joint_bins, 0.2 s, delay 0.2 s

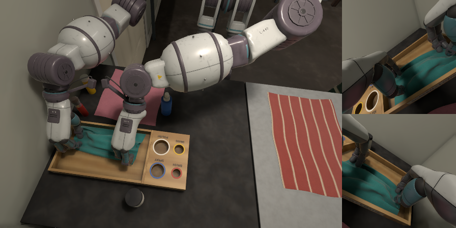R joints 44 27 -2 74 31 -66 -10, 814 -455 30, -1 0 -100, 100 6 -1, 7, tips 22 44 154, 30 71 155, 6 71 155. L joints 78 -7 -85 55 26 -67 74, 798 -271 29, 0 0 -100, -100 -2 0, 38, tips 22 -29 153, 30 -86 155, 6 -88 154. Torso joints 524. Base. Camera 970 -109 625, -49 -7 -87, -21 98 4

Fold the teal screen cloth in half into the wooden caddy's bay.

131 127 127 124 127 129 127 16 128 128 128 128 128 128 128 129 128 128 127 128 126 128 129 127 151 128 129 128 128 127 128 128 128 128 128 128 128 128
